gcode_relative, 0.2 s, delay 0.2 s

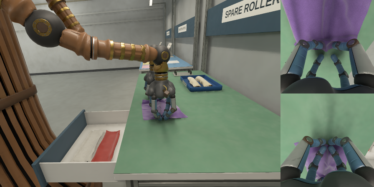R 701 10 838, 0 -6 -100, -78 62 -4, 19, tips 0 -20 178, 18 0 177, 0 19 177, -18 0 177. L 674 260 837, -1 4 -100, -59 -81 -3, 47, tips 0 35 177, 33 0 177, 0 -31 177, -32 0 177. Base. Camera 660 -610 1186, -9 93 -34, 100 7 -7

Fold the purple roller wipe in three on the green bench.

T1 G91 G1 X0.2 Y-0.2 Z-1.0 A0.0 B0.0 C0.0 S22.5
T1 M100 (middle) -1.0 0.8 -0.2
T2 G91 G1 X0.7 Y-1.6 Z0.8 A0.0 B0.0 C0.0 S37.7
T2 M100 (thumb) 0.0 -1.7 -0.6
T2 M100 (index) -3.4 0.0 -1.5
T2 M100 (middle) 0.0 3.4 -1.5
T2 M100 (ring) 3.4 0.0 -1.5
